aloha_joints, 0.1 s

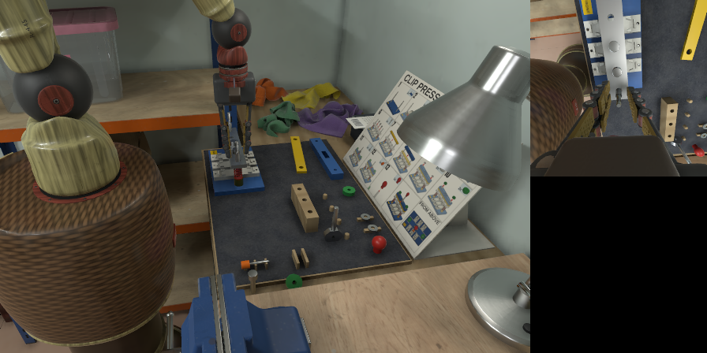R joints -18 -10 37 121 1 32 -71, 368 114 95, 0 1 -100, 100 -2 0, 31. Torso joints 249. Camera 309 -720 551, 13 83 -55, 99 -15 0
[-0.318, -0.181, 0.646, 2.116, 0.014, 0.553, -1.245, 0.23, 0.249]

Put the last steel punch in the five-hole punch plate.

[-0.161, -0.203, 0.654, 2.149, -0.002, 0.540, -1.240, 0.23, 0.249]
